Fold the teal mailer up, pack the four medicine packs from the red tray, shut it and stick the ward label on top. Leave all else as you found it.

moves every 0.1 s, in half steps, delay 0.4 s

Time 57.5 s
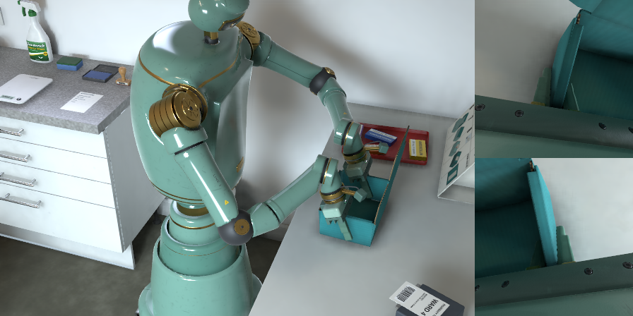C534 R576785579536592485462500407010e497749547 L596785624536592484462499407011e568728705

hold
hold
hold
hold
hold
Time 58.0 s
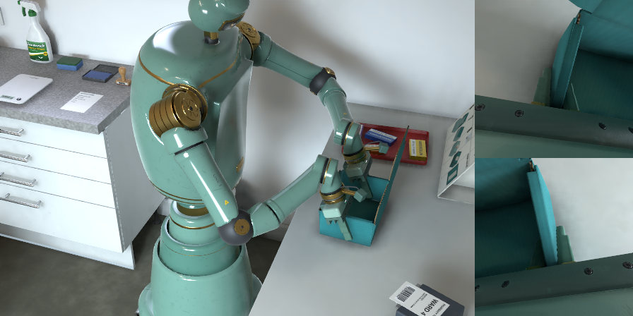C534 R576785579536592485462500407010e497749547 L596785624536592484462499407011e568728705

R500524496 L504524502
R500526496 L504526502
hold
R501526495
hold
L505526501
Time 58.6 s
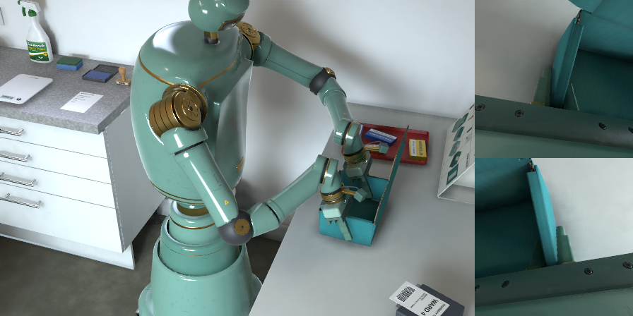C534 R576785579536592485462500407010e497749547 L596785624536592484462499407011e568728704

hold
hold
R500504496498502497515 L502506503500502496515
R499482498498504497512e499498494 L499482503500504496511
R494450501 L491450505
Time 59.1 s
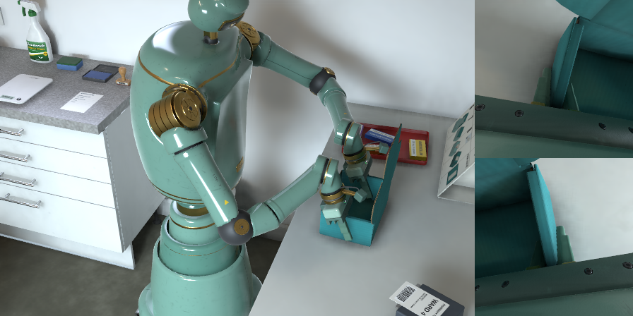C534 R576785579536592485462500407010e497749547 L596785624536592485462499407011e568728704

R487420505497502495500 L484420508
R482406509 L480406510
R483408510502502503500e528484509 L480410510502500503500
R492444510511500522500e549460492 L488444503511500522500
R502482508519500540478e562434475 L494480494517500541478
